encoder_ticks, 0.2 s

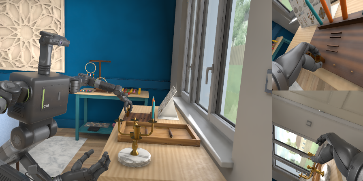R joints 64 59 -87 75 -129 -57 -51, 582 -278 169, 11 90 41, 99 -15 5, 50, tips 15 14 125, 24 79 125, 6 79 125, -10 40 66, -21 39 59. L joints 93 117 -100 94 61 -49 55, 246 741 60, 0 0 -100, -47 -88 0, 22, tips 15 -28 124, 23 -66 125, 6 -66 125, -10 -40 60, -21 -40 54. Torso joints 194. Base. Camera 939 -850 499, -36 92 -14, 93 37 5
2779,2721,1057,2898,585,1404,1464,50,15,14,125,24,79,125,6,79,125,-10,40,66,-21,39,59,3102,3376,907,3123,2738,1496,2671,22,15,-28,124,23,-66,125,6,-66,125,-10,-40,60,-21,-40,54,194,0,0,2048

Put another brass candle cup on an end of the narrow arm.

2779,2721,1057,2898,585,1404,1464,50,15,14,125,24,79,125,6,79,125,-10,41,65,-21,39,59,3102,3376,907,3123,2738,1496,2672,8,15,-38,122,23,-61,124,6,-61,123,-10,-41,57,-21,-40,53,194,0,0,2048
